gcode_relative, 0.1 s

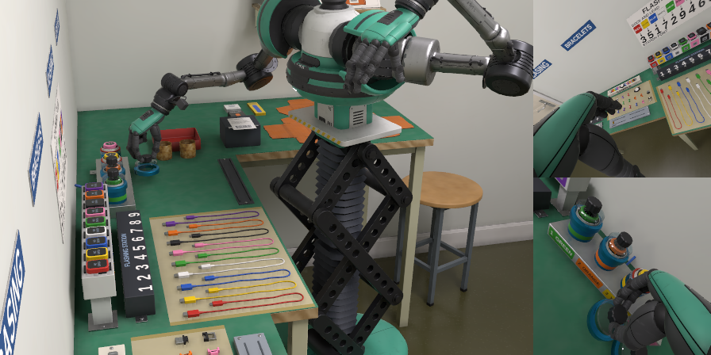R 431 -322 883, -1 -1 -100, 100 1 -1, 23, tips 15 26 124, 24 64 125, 7 65 125, -10 40 59, -21 40 54. L 236 476 1279, 0 0 -100, -100 0 0, 96, tips 15 12 123, 21 -106 124, 4 -106 125, -13 -107 122, -28 -104 102. Base. Camera 1032 1516 1634, -44 -81 -39, -88 48 0

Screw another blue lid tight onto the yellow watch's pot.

T1 G91 G1 X1.1 Y-1.4 Z8.3 A-0.1 B-0.1 C3.8 S8.0
T1 M100 (thumb) 0.0 2.0 -1.0
T1 M100 (index) 0.0 -1.0 0.0
T1 M100 (middle) 0.0 -1.0 -1.0
